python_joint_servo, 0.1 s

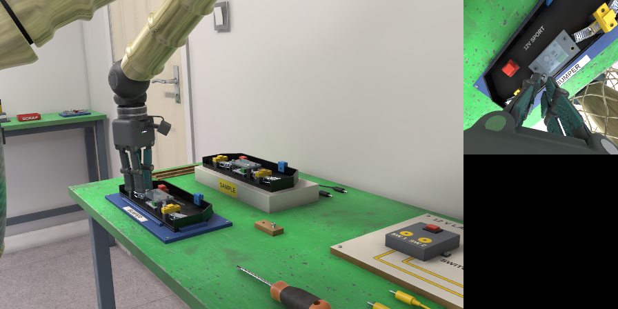R joints 117 10 60 125 100 55 166, 474 115 59, 0 0 -100, -88 -47 0, 13. Torso joints 590. Camera 107 -867 350, 52 83 -22, 84 -54 -4
arm.servo_j([2.047, 0.174, 1.042, 2.184, 1.753, 0.961, 2.906])
arm.gripper.move(0.013)
torso.move(0.590)

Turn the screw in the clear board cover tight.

arm.servo_j([2.039, 0.184, 1.050, 2.194, 1.743, 0.971, 2.740])
